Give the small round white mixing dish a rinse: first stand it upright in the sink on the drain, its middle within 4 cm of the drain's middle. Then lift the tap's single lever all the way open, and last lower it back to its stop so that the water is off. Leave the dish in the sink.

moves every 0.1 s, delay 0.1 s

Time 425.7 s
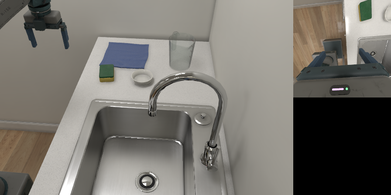C543 R410633458500600501600500492110e359617400

hold
R505502502501502499500
R512506504503505498500
R524512508506509497500
R535517511510514495500
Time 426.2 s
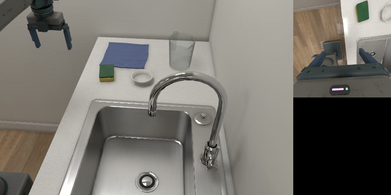C543 R413634459502600504599498487110e359617401

R545521514512518494500
R551523515513520493500
R555526516513520493500
R555526516513519493500
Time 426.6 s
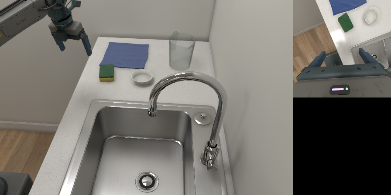C543 R433644465514597518592495460110e362618401

R555525516513518493500
R555525516512518493500
R556526515511517494500
R555526515510515494500
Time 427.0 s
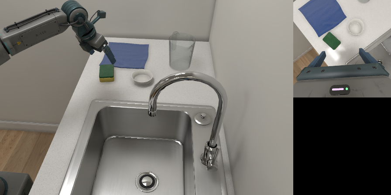C543 R456654472529591530577496437110e369622405

R553526514508512495500
R548524513506509496500
R541521511505506497500
R533517509
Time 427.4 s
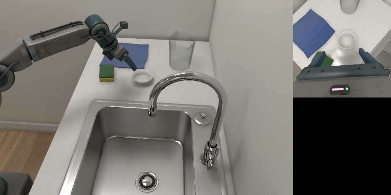C543 R478665478539586533566499425110e380629413

R524513507501501499500
R516509505
R508504502
R503501500
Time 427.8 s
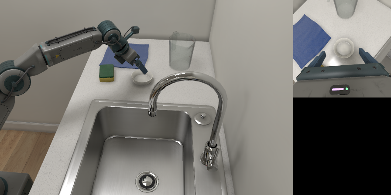C543 R487670481540585534565500424110e389637417

R501500500
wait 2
R501505500
R503512501
R506520503
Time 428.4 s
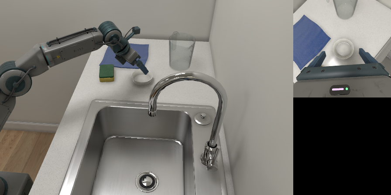C543 R488671481540585534565500424110e389638417

R508525505
R508527505
R507525505
R505519504
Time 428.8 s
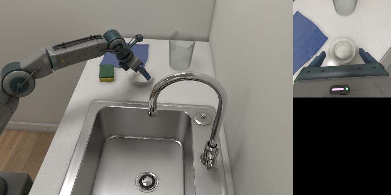C543 R490679482540585534565500424110e391640419

R503514503
R502508502
hold
hold
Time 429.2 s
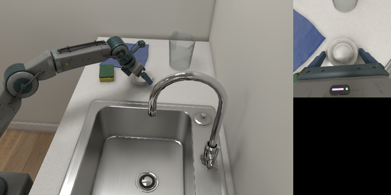C543 R492687484540585534565500424110e393642420

R500499500500500500493
hold
R500500500500500500493
hold
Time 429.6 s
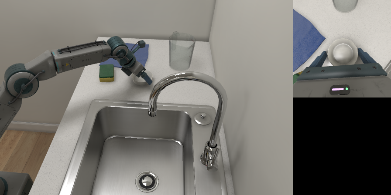C543 R493687484540585534565500424103e393642420

R499500500500500500493
hold
hold
R500500500500500500493
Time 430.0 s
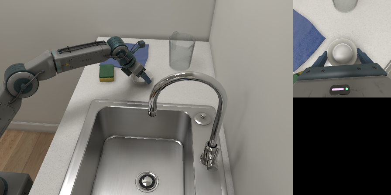C543 R493687484540585534565500424093e393642420

hold
R500500500500500500504
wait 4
R498491497
R495482492
R493473478
R493472463
R495478449
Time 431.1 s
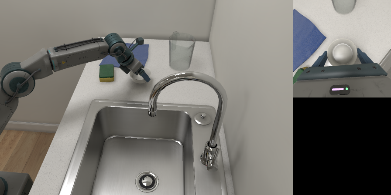C543 R491682482540585534565500424093e390638417

R497487441
R499495437
R500500435
R501505436
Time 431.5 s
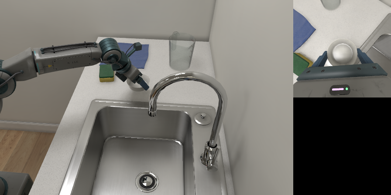C543 R490675456541585534565500424093e384628404

R503509437
R503515438
R503520439
R504527443
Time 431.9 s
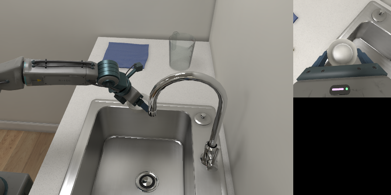C543 R491679428540585534565500424093e381623392

R504533446
R505541452500500500500
R505545457
R506549462
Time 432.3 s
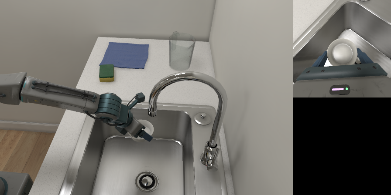C543 R493693405541585534565500424093e384623384

R506549465
R506547469
R506543474
R506539480e521515493
